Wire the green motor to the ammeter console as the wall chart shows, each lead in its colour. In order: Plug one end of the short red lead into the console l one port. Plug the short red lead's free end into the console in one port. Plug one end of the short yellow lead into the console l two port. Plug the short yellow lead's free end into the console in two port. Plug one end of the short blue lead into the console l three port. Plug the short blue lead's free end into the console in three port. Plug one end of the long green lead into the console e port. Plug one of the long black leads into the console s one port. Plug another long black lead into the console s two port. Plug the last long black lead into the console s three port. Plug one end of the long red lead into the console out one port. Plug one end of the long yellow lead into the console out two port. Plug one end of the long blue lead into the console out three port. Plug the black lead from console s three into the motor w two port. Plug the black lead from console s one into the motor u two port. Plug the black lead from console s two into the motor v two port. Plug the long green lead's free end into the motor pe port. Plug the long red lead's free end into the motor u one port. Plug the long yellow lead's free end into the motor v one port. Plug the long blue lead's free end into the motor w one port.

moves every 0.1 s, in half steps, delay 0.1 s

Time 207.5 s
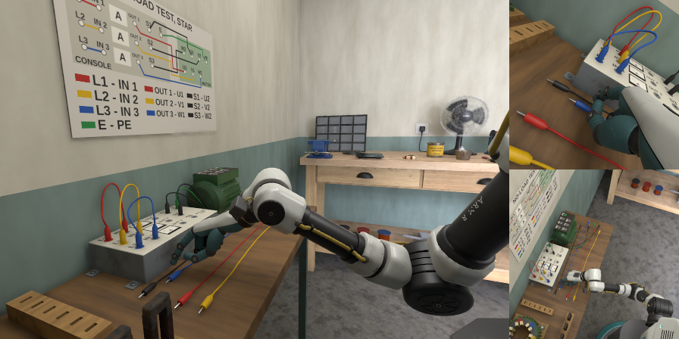C510 R472574371478597491409483538000t533578594i529610622m505540564r490538559l478537554e575566350

R505520497
R512510495
R519502490
R528498486
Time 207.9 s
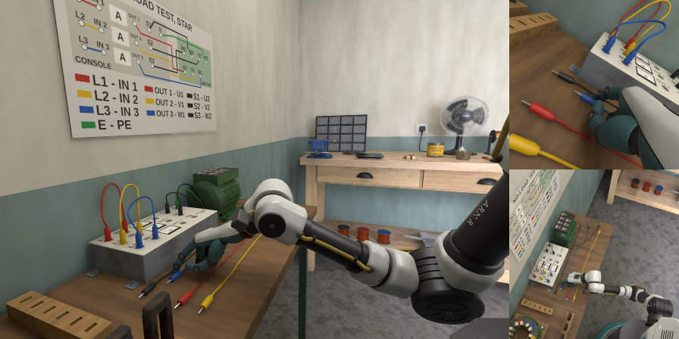C510 R473578370478597491409483538000t533578594i529610621m505540564r490538559l478537554e577567347

R535496484
R540496481
R533486482
R515468487
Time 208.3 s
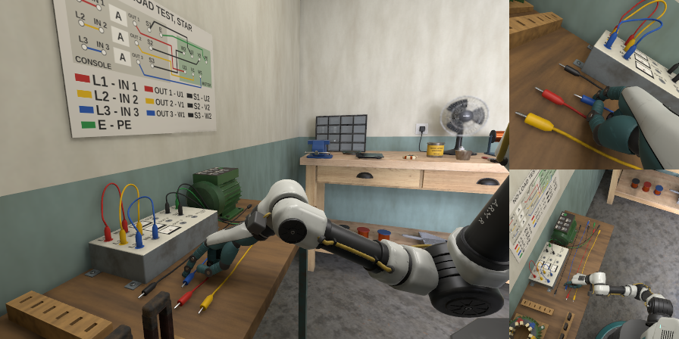C510 R480578367478597491409482538000t533578594i529610621m505540564r490538559l478537554e586566349

R488462489
R461474484
R442488477
R430496474
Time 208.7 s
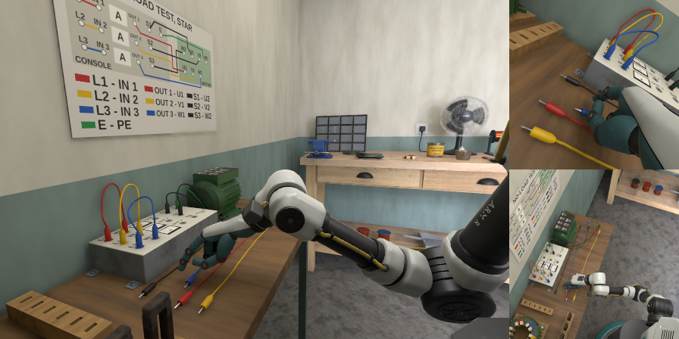C510 R476573365478597491409483538000t533578594i529610622m505540564r490538559l478537554e581567348

R436500476
R450506479
R468512486
R485520492
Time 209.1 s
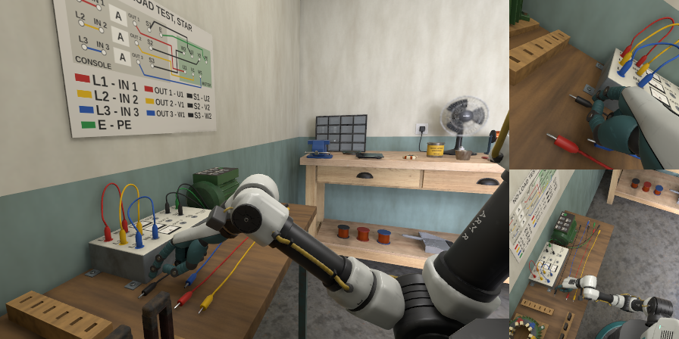C510 R464574360478597491409483538000t533578594i529610622m505540564r490538559l478537554e563571333

R501520496
R509516496
R518508492
R526502488
